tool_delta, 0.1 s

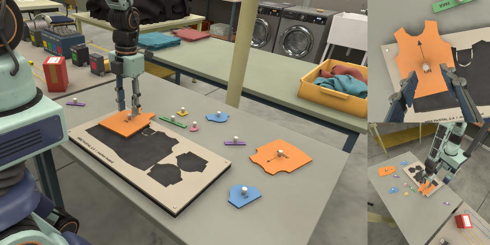R -155 432 792, 0 100 -2, 83 -1 -56, 50. Base. Camera 498, 4 52 85, 100 -7 0

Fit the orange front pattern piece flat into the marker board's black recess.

R507496501501501500500 B500500500
